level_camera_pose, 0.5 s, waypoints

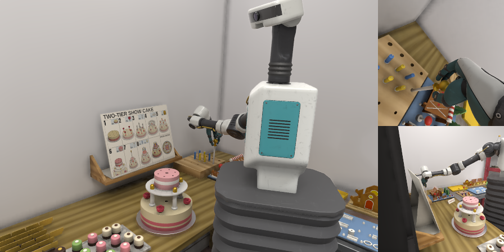R 171 507 1620, 20 97 -11, 60 -3 80, 27, tips 15 26 125, 23 67 126, 6 69 125, -10 40 66, -21 39 60. Base. Camera 691, 1 25 97, 100 -4 0
R543627655520597489560497580027t500500500i500500500m500500500r500500500l500500500 B500500500

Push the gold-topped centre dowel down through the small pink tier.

R543628655521597489560496580008t500509500i500487500m500490500
